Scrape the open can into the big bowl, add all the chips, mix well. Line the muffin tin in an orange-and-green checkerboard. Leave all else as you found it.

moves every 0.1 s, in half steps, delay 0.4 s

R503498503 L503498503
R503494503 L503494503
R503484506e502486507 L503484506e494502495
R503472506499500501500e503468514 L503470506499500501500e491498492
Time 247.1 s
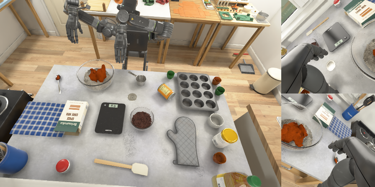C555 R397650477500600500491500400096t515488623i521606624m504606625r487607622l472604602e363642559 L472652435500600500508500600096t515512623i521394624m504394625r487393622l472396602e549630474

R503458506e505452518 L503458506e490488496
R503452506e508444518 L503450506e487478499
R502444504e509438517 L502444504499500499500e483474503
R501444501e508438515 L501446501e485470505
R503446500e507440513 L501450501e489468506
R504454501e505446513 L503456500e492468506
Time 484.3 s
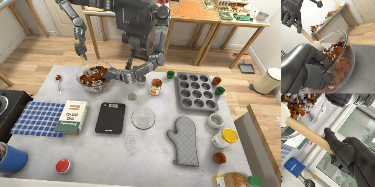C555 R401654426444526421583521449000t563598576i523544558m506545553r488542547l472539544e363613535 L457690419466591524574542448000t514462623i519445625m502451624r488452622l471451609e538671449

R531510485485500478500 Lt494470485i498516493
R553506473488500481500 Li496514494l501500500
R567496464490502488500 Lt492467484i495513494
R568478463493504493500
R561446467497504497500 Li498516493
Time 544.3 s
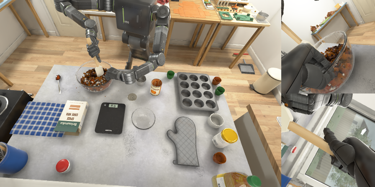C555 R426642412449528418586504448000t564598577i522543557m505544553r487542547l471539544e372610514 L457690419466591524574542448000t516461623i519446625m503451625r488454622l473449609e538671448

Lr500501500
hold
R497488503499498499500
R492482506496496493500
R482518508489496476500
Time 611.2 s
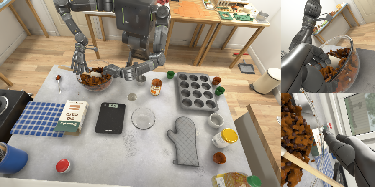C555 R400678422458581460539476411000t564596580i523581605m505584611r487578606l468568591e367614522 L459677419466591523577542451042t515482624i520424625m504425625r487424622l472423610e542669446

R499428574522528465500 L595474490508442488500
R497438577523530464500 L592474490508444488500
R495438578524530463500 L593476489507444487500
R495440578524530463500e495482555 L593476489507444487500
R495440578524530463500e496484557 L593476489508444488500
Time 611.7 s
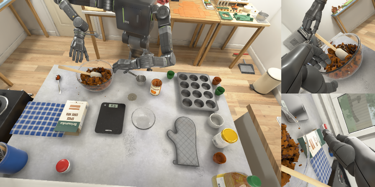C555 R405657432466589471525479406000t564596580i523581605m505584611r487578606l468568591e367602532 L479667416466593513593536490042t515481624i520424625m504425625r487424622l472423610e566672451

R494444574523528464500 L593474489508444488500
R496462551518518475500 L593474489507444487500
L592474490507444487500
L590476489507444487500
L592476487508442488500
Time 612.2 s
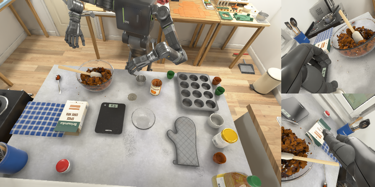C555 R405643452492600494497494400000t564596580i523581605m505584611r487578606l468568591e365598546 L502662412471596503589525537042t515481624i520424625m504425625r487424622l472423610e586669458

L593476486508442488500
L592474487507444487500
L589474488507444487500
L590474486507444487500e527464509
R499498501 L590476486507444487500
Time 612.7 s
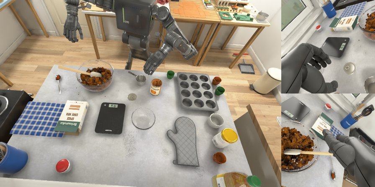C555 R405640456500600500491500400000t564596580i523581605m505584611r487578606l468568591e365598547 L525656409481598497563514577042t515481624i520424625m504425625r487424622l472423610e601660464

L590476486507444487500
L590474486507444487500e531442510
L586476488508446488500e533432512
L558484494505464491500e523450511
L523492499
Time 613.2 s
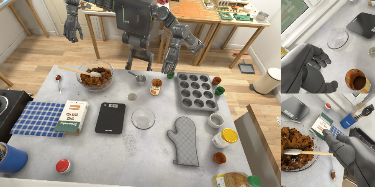C555 R405640456500600500491500400000t564596580i523581605m505584611r487578606l468568591e365598547 L548650405493600497521505598042t515481624i520424625m504425625r487424622l472423610e608650467

hold
hold
hold
hold
hold
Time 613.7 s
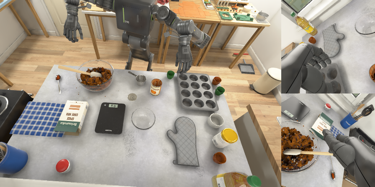C555 R405639456500600500491500400000t564596580i523581605m505584611r487578606l468568591e365598547 L563647403500600500491500600042t515481624i520424625m504425625r487424622l472423610e612641469

R496498502 L496500502
L494500500
hold
R499500501
hold
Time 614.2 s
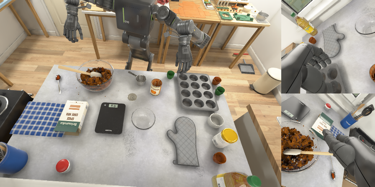C555 R405639456500600500491500400000t564596580i523581605m505584611r487578606l468568591e365598548 L563647403500600500491500600042t515481624i520424625m504425625r487424622l472423610e612641468

hold
B500501500
B503506500
B506515500
B511524501
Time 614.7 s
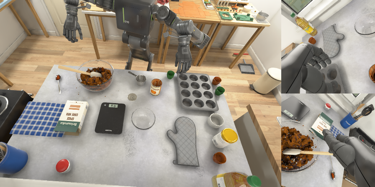C555 R404640456500600500491500400000t564596580i523581605m505584611r487578606l468568591e365598548 L562647403500600500491500600042t515481624i520424625m504425625r487424622l472423610e612641468

B514533501
B518541502
B520548502
B522553502
R497500500500502500500 B525558502
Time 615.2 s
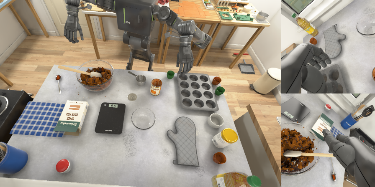C555 R409640452500600500491500400000t564596580i523581605m505584611r487578606l468568591e372598540 L567646399500600500491500600042t515481624i520424625m504425625r487424622l472423610e619641462

B527561502
B528563502
B528565502
R504498498 B527564502
B527563502
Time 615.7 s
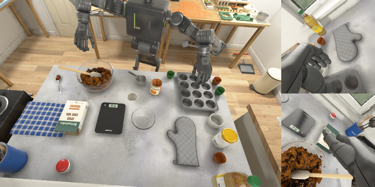C555 R431640431500600500491500400000t564596580i523581605m505584611r487578606l468568591e394598519 L590647379500600500490500600042t515481624i520424625m504425625r487424622l472423610e642641442

B525559502
B523555502
B521550502
B519544502
B516536501
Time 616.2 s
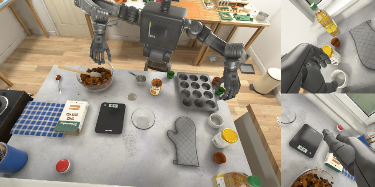C555 R459640405500600500492500400000t564596580i523581605m505584611r487578606l468568591e420598494 L618647354500600500490500599042t515481624i520424625m504425625r487424622l472423610e668641418

B512528501
B508520501
B504511501
hold
hold
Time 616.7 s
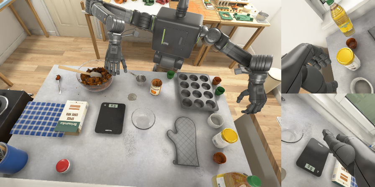C555 R478640387500600500492500400000t564596580i523581605m505584611r487578606l468568591e437598478 L637647337500600500489500599042t515481624i520424625m504425625r487424622l472423610e686642403

L497496503
hold
hold
R501498499 L501500499
hold
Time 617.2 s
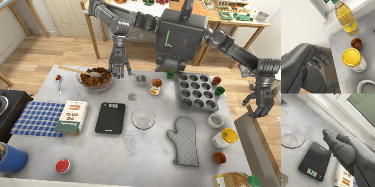C555 R480640385500600500492500400000t564596580i523581605m505584611r487578606l468568591e439598475 L640647335500600500489500599042t515481624i520424625m504425625r487424622l472423610e688642401

hold
hold
hold
hold
hold
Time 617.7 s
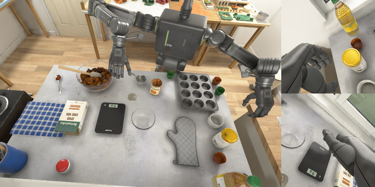C555 R481640385500600500492500400000t564596580i523581605m505584611r487578606l468568591e439598475 L640647335500600500489500599042t515481624i520424625m504425625r487424622l472423610e688642401

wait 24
Lt500504501i501495501m500498500r500502500
Lt500514502i502486502m501489501r501515494l501505499
Lt500523500i503476500m501479501r502530476l505526489
Lt501524498i502477498m502474500r502531457l507539467
Lt501517497m502480498r499519456l504528457
Li501493498r501506472l501511467
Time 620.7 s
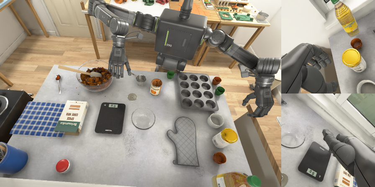C555 R481640385500600500492500400000t564596580i523581605m505584611r487578606l468568591e439598475 L640647335500600500489500599047t515484625i521421626m504423625r487425621l472423610e688642401

Lt500504499m500496499r501501492l500500483
Li500499500r501500498
Lr501500498l501500496
R502500507499490499500 L492512482500494500500t500489501i500509501m500507500r500499496l501500498
R502500518496470496500 L476536447500480500500i500512501m500513500
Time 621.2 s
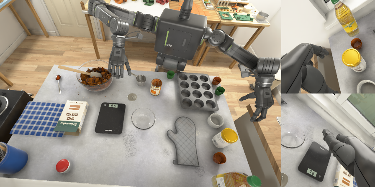C555 R481640385500600500492500400000t564596580i523581605m505584611r487578606l468568591e439598475 L640647335500600500489500599096t515511623i524395624m506394625r489460570l478461565e688642401

R501500525493454493500 L461556416500470500500t500491501i500508500m500512500
R499498527491448492500 L453562407500466500500t500495500i500505500m500506500
R499500527493446493500 L453564404499466499500t500494501i500502501
R502498527491446495500 L455564405499466499500t500490501i500504501m500503501r500500498l500500498
R504498528491446495500 L458564405499466499500t500499500i500501500m500501500r501500500l500500499
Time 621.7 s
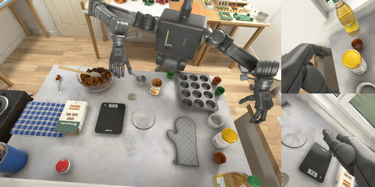C555 R481640387501600499505498400000t564596580i523581605m505584611r487578606l468568591e438602480 L637652328500600500481500598084t515502624i524404625m506403625r490460566l479461560e681647394

R505498530493446493500 L458564405497464500500t500503500r500500501l500500501
R504498528493448493500 L459564406497464500500r500500501l500500501
R504500528493446493500 L458564405497466500500t500502500
R504498528491446495500e499506504 L468550423499472499500
R505500530493446493500e500502494 L483526459
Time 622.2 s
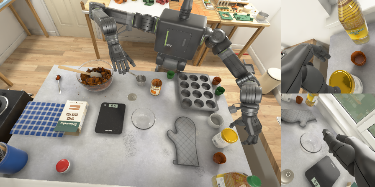C555 R482640393509599493548490413000t564596580i523581605m505584611r487578606l468568591e436610487 L626668305500600501454499589072t515495625i524408626m506408625r490460566l479461559e658654380

R505498530493448493500e500500492
R508498529493446493500
R508498529491446495500
R506498525491446495500
R503500520494458495500
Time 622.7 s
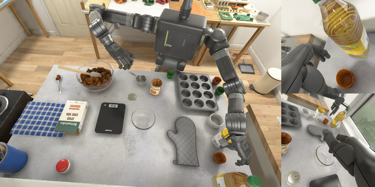C555 R483640399518598493581481444000t564596580i523581605m505584611r487578606l468568591e436613487 L618679288500600501436499577076t515499625i524408626m506407625r490460566l478461560e641653373

R502498510497478497500
hold
hold
hold
R503498503500500500500 L501498501
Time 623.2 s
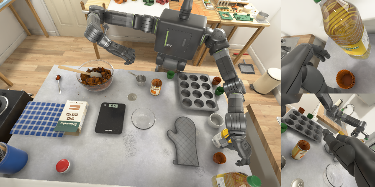C555 R484640405526597495595474482000t564596580i523581605m505584611r487578606l468568591e436613482 L619679288500600500436500577076t515499625i524408626m506407625r490460566l478461560e642653373

hold
hold
hold
hold
hold
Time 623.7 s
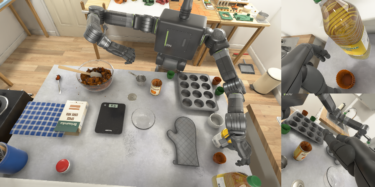C555 R485640406526597496595474483000t564596580i523581605m505584611r487578606l468568591e436613482 L619679288500600500436500577076t515499625i524408626m506407625r490460566l478461560e642653373

L504534504500480500500
L506570505500464500500
L503594506500466500500
L503590503500480500500e482524508
L503576503
L503558503
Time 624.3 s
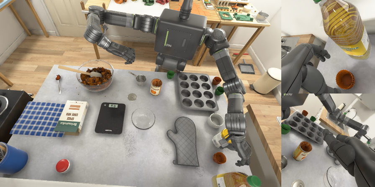C555 R485639406526597496595474483000t564596580i523581605m505584611r487578606l468568591e436613482 L619683288500600500430500572076t515499625i524408626m506407625r490460566l478461560e639655373

L501546501
L501540501
L501528501
L501508501499498501500
hold
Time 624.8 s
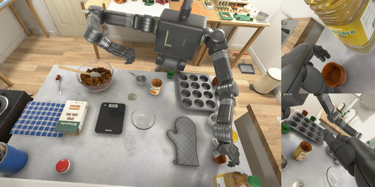C555 R485640406526597496595474483000t564596580i523581605m505584611r487578606l468568591e436613482 L619702288500600501422500562076t515499625i524408626m506407625r490460566l478461560e636661375

hold
hold
hold
hold
L503498503
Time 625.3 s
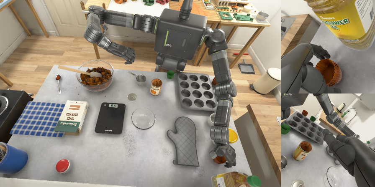C555 R485640406526597496595474483000t564596580i523581605m505584611r487578606l468568591e436613482 L619707288500600500421499562076t515499625i524408626m506407625r490460566l478461560e635662375

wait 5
Lt500495500i500505500m500506500
Lt500490500i500510500m500511500
Lt500489500i500511500m500512500
Lt500490500i500510500m500506500
Lt500497500i500501500r500500499l501500499
Lt500496500i500501500m500502500r500500497l501500497
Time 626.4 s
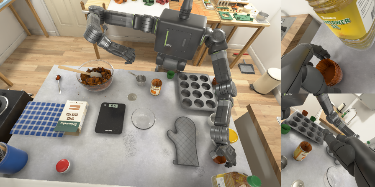C555 R485640406526597496595474483000t564596580i523581605m505584611r487578606l468568591e436613482 L619707288500600500421499562070t515496625i524411626m506411625r490460566l478461560e635662375

Lt500495500i500502500m500504500
Lr500500497l500500497
Lt500495499i500503499m500505499r500500497
Lr500500497l500499498
Lt500494499
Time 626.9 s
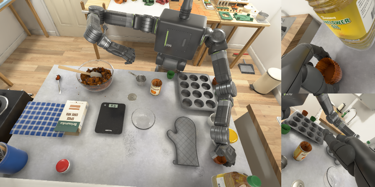C555 R485640406526597496595474483000t564596580i523581605m505584611r487578606l468568591e436613482 L619707288500600500421499562053t515487625i524419626m506419625r490460565l479461558e635662375

Lr500499498l500499498
L501494501
L501480501
L501458501500502500500
L499430504500506500500
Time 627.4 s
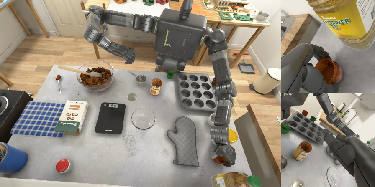C555 R485640406526597496595474483000t564596580i523581605m505584611r487578606l468568591e436613482 L619707288500600500421499562051t515487624i524421625m506420625r490460560l479460554e635662375

L492416512500516500500
L478434523500534500500
L468464533500550500500
L463486539500558500500e554514524
R501498501 L463490539500560500500
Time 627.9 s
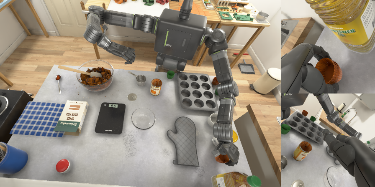C555 R485640405526597496595474483000t564596580i523581605m505584611r487578606l468568591e436613482 L619696289500600500424500565051t515487624i524421625m506420625r490459560l478460553e638659374

L463494539500560500500
L461494538501560501500
L461492538501560501500
L461490538500558503500
L462492541499558501500
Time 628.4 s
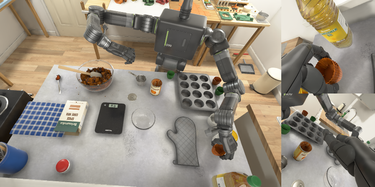C555 R484640406526597496595474483000t564596580i523581605m505584611r487578606l468568591e436613482 L610691298501600500462500592051t515487624i524421625m506420625r490459560l478460553e650662380

L462492541500560500500
L463492539500560500500
L461490538501560501500
L461492538501558501500e517490505
L460492539501560501500
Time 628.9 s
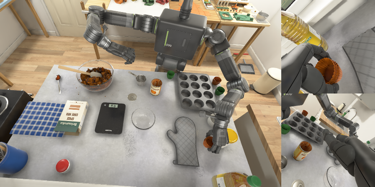C555 R484640405526597496595474483000t564596580i523581605m505584611r487578606l468568591e436613482 L600689307501600500512500599051t515487624i524421625m506420625r490459560l478460553e658663384

L463492539500560503500
L463492539500560503500
L463492539500560500500
L461492538500560500500
L461492538500560500500
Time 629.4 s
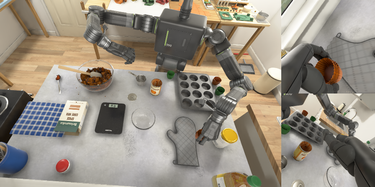C555 R484640405526597496595474483000t564596580i523581605m505584611r487578606l468568591e436613482 L590688316500600500559500581051t515487624i524421625m506420625r490459560l478460553e662661385

L461492538500560500500
L461492538500558500500
L466492536500554500500
L479494525501534501500
hold
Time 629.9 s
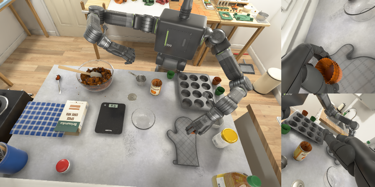C555 R484640406526597496595474483000t564596580i523581605m505584611r487578606l468568591e436613482 L581686326500600500591500541051t515487624i524421625m506420625r490459560l478460553e659660383

hold
hold
B498499502
L501498501 B491495510
B481490522
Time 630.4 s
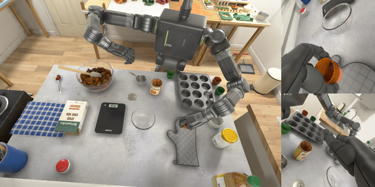C555 R484640405526597496595474483000t564596580i523581605m505584611r487578606l468568591e436613482 L576685330500600501599500517051t515487624i524421625m506420625r490459560l478460553e655660381

B470484535
L500492511497500500500 B460479546
B452475555
B446471562
B442468567
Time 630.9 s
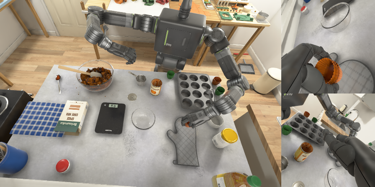C555 R487640407526597498596474488000t564596580i523581605m505584611r487578606l468568591e434613483 L582686337500600501597500523051t515487624i524421625m506420625r490459560l478460553e659660393

B440466570
B441466570
B443468568
L497498500 B447471562
B453474555
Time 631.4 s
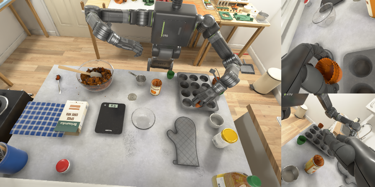C555 R496639423526597503596474510000t564596580i523581605m505584611r487578606l468568591e427613483 L604685375500600500590500544051t515487624i524421625m506420625r490459560l478460553e666660446

B461479546
B470484536
B480490524
B491496510
hold
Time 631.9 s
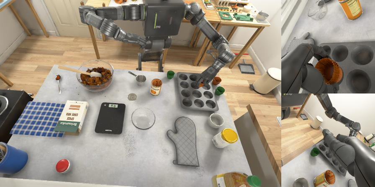C555 R499639437525597508592474530000t564596580i523581605m505584611r487578606l468568591e420613481 L615685414500600499578500562051t515487624i524421625m506420625r490459560l478460553e662660495

R507500496
hold
hold
hold
hold
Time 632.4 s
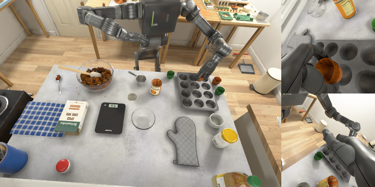C555 R501640439524597509590474534000t564596580i523581605m505584611r487578606l468568591e419613480 L618685421500600500576500565051t515487624i524421625m506420625r490459560l478460553e660660505

hold
hold
hold
hold
hold
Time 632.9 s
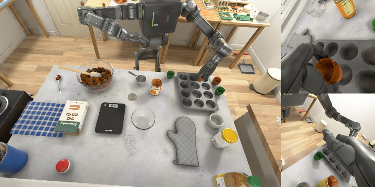C555 R500640439524597509590474534000t564596580i523581605m505584611r487578606l468568591e419613480 L617685421500600500576500565051t515487624i524421625m506420625r490459560l478460553e660660505

hold
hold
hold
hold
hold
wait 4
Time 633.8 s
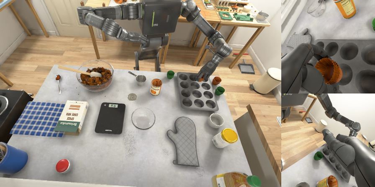C555 R501640439524597509590474534000t564596580i523581605m505584611r487578606l468568591e419613480 L617685421500600500576500565051t515487624i524421625m506420625r490459560l478460553e660660505

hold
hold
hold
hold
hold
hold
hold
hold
Lt501494500r500499499
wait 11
L499502501
L490526493
L483552486
L486568489
L496566496
L501556501
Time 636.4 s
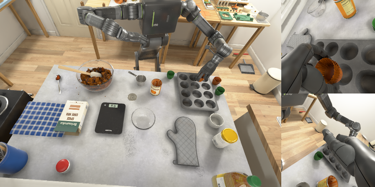C555 R501640439524597509590474534000t564596580i523581605m505584611r487578606l468568591e419613480 L617686421500600500576500565051t516487624i524421625m506420625r490458559l478460553e659661505

L502542504t499494499
L500524503
hold
hold
hold
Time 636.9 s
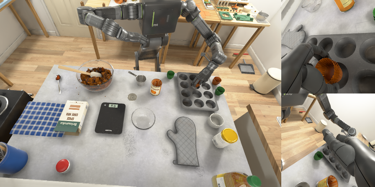C555 R500640439524597509590474534000t564596580i523581605m505584611r487578606l468568591e419613480 L615701419500600500576500565051t516487624i524421625m506420625r490458559l478460553e656666506

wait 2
Lt500496500m500503499
Lt500499500i500501500m500501500
Lt500501500i500499500m500499500
Lt500501500i500498500
Lt500502500i500497500m500498500
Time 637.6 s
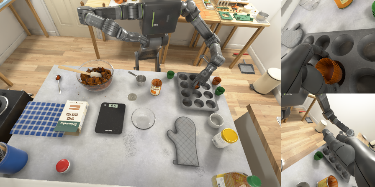C555 R501640439524597509590474534000t564596580i523581605m505584611r487578606l468568591e419613480 L615703419500600500576500565051t515487624i524421625m506420625r490458559l478460553e656667506

Lt500502500i500497500m500497500
Lt500505500i500494500m500494500r500500501l500500501
Lt500506500i500494500m500494500r500500502l500500503
Lm500495500
Lr500500502l500500503
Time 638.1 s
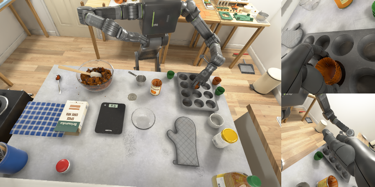C555 R501640439524597509590474534000t564596580i523581605m505584611r487578606l468568591e419613480 L615703419500600500576500565057t515489624i524418625m506418625r490458559l478460553e656667506

Lr500500502
Ll500500502
Lr499500502
hold
L500496503r500500502
L500486503l501501501
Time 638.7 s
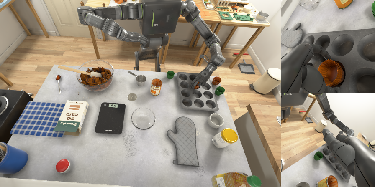C555 R501640439524597509590474534000t564596580i523581605m505584611r487578606l468568591e419613480 L615703419500600500576500565069t515495624i524412625m506411625r490458563l478460558e656667506

L501478501r500501501
L501480501r500501501
hold
Lr500501501
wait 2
Lt500495500i500505500m500503500
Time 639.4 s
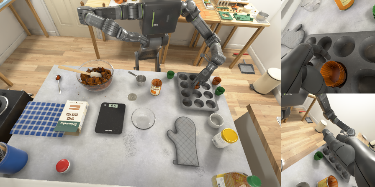C555 R501640439524597509590474534000t564596580i523581605m505584611r487578606l468568591e419613480 L615700419500600500576500565069t515495624i524412625m506411625r490459565l479461559e656666505

Lt500494500i500507500m500509500
Lt500494500m500506500
Lt500495500i500506500m500505500
Lt500495500m500504500
Lt500499500i500501500m500501500
Lt500495500i499502500m500501500r500500499l500500499
Lt500494500r500500497l500500497
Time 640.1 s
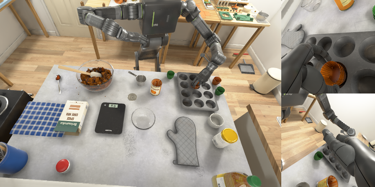C555 R501640439524597509590474534000t564596580i523581605m505584611r487578606l468568591e419613480 L615700419500600500576500565055t515489624i524419625m506418625r490460566l479461559e656666505

Lt500493500i500503500m500503500
Li500504500r500500497
Lr500500497l501499498
Ll501499498
L500494503r500499498l500499498
L500484503
L500468503
